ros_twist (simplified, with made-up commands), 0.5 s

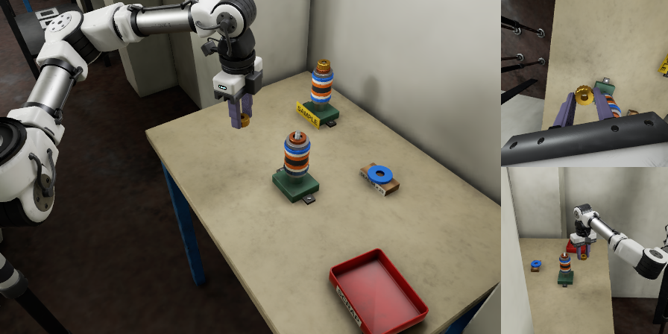R 687 -17 208, 0 0 -100, 93 37 0, 33. Base. Camera 307 -588 716, 41 59 -69, 80 -60 -4

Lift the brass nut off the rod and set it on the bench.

twist: {linear: {x: -0.036, y: 0.033, z: -0.144}, angular: {x: 0.00, y: -0.01, z: -2.01}}
gripper: {position: 0.000}
cmd_vel: {linear: {x: 0.000, y: 0.000}, angular: {z: 0.000}}
